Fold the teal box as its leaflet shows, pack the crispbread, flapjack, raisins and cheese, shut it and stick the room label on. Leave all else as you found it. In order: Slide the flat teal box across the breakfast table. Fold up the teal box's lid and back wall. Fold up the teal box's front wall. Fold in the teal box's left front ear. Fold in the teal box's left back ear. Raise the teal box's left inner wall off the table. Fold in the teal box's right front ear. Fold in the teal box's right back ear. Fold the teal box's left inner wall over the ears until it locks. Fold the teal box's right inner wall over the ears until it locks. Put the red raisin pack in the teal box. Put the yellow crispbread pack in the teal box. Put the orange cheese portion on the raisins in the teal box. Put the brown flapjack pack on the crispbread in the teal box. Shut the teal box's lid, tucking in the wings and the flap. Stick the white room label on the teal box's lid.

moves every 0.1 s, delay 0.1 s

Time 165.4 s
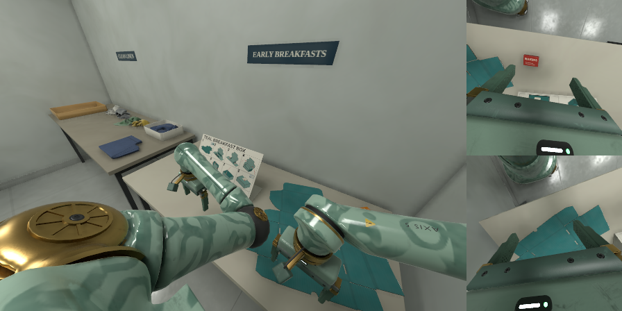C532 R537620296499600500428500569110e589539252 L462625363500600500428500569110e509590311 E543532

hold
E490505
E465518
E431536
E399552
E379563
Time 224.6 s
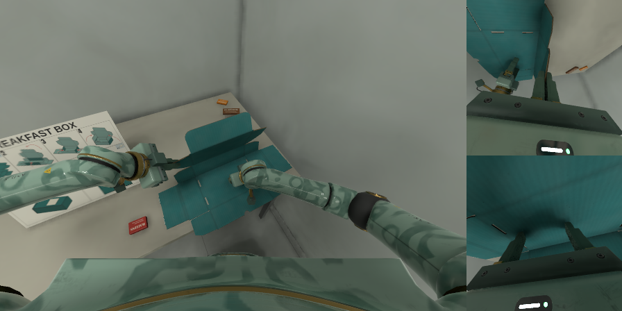C555 R506658331484589542407501463080e581601280 L452613322540577549457468584002e368566260 E500554

L503502499485501492500
L502504499484502492500
L502506500484502492500
L502508501483502491500
L501511502483502491500
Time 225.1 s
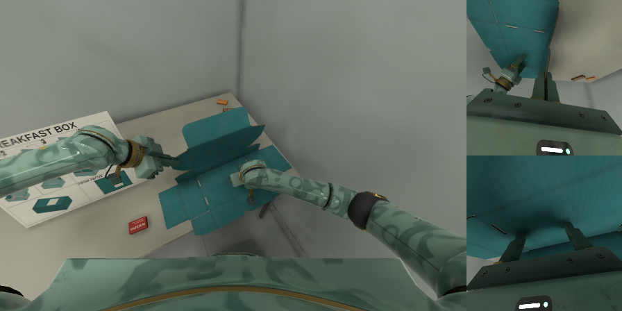C555 R506658331484589542407501463080e581601280 L452612323548581532455492589002e367563262 E500554

L501513503484501492500
L500513504487500493500
L500512505488499494500
L499512506489499494500
L499512505490500495500
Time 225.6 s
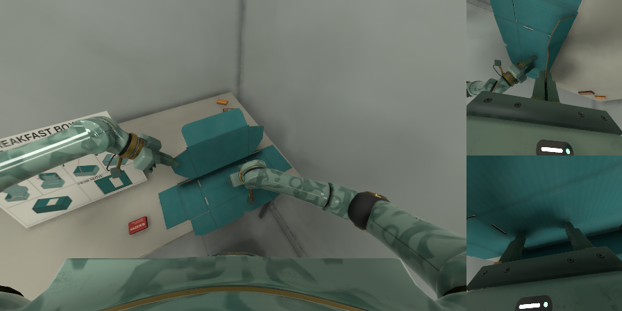C555 R506658331484589542407501463080e581601280 L452616324559580512457519588002e369565265 E500554

L499512505490500495500
L500511505491499496500
L500511505492499496500
L500511504493499497500
L501509503495499498500e503502505
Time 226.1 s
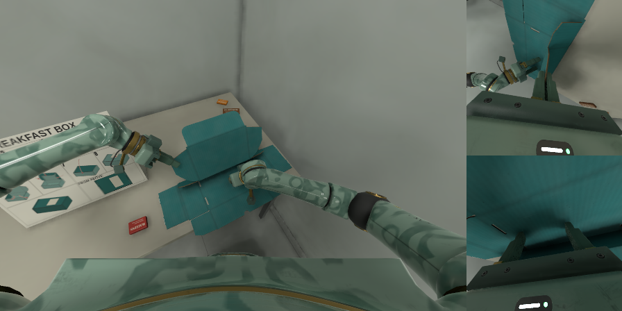C555 R506658331484589542407501463080e581601280 L451619325565576500459534584002e371567268 E500554

L501507501
hold
hold
hold
hold
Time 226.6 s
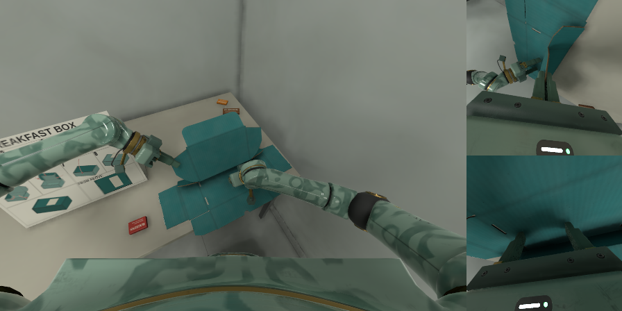C555 R506658331484589542407501463080e581601280 L451620325566575499459537583002e372567269 E500554

hold
hold
L501508502497500499500
L501510503494499498500
L500507503496499499500
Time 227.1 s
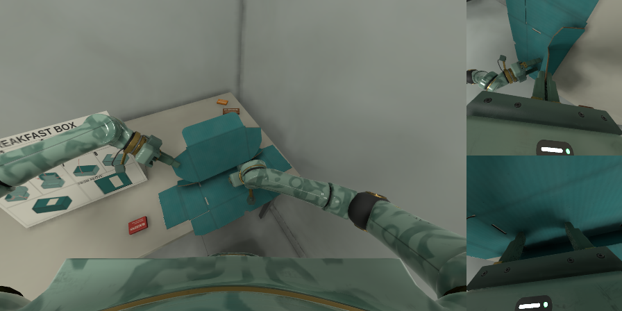C555 R506658331484589542407501463080e581601280 L451621326567574496459541582002e373568270 E500554

L500501503500499501500
L499496505503499502500
L498493507504500503500
L498492508505500503500
L497492509505500503500
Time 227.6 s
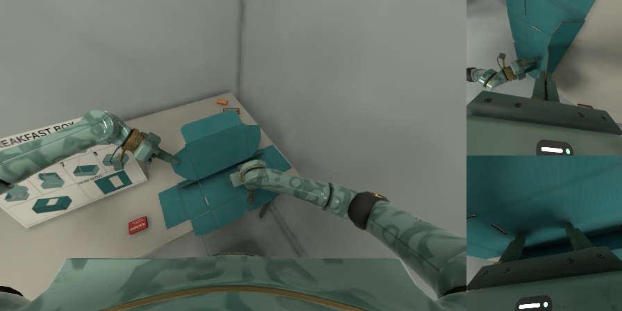C555 R506658331484589542407501463080e581601280 L450617328565576499458537583002e372566270 E500554

L496493511505500503500
L496494512505500503500
L496496512506499504500
L496498512506499504500
L496500512506499503500
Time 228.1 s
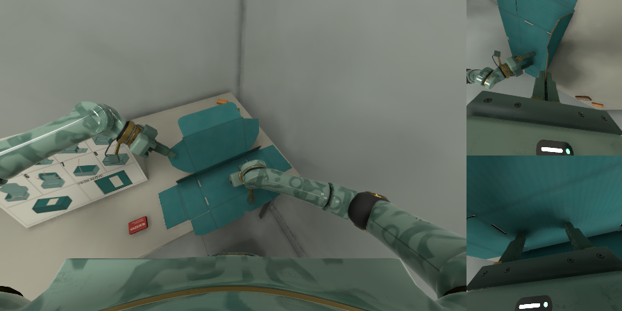C555 R506658331484589542407501463080e581601280 L448613332562578506457528586002e371564270 E500554

L496501512505500503500
L496503511505500503500
L497504509504499503528
L499505507503499502500
hold
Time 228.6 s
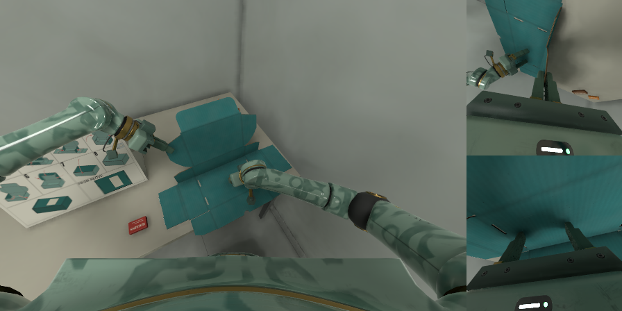C555 R506658331484589542407501463080e581601280 L446613336559580511456520587030e372564271 E500554

L500501502
L499499501
L494494502499500500500
L488488504
L484483504499500499500
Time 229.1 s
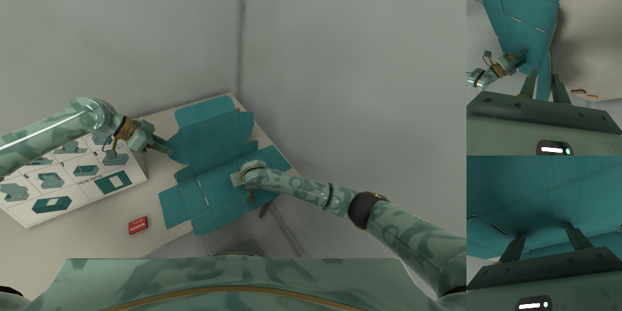C555 R506658331484589542407501463080e581601280 L444611336559580511455520587030e371564270 E500554

L482480504498500499500
L479477504
L480477503
L487485502499500499500
hold
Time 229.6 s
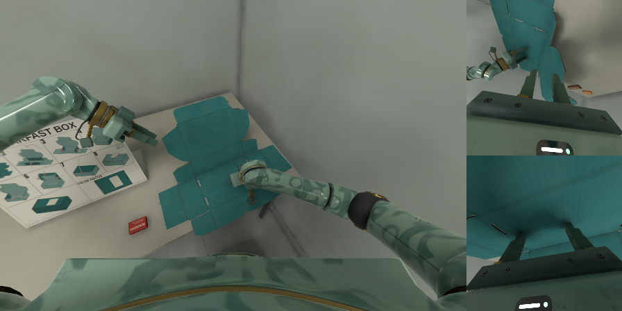C555 R506658331484589542407501463080e581601280 L434600337560579510456522587030e368557267 E500554

hold
hold
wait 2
L500501502
hold
hold
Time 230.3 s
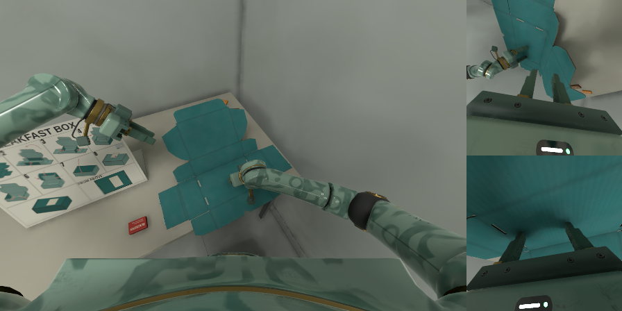C555 R506658331484589542407501463080e581601280 L434600337560579510456523587030e368557267 E500554

hold
L506511482499500504540
R501513498496501502500 L512521462498500508540
R501513498491501500500 L518528453498500510540
R501513498486501498500 L523530458498500510530
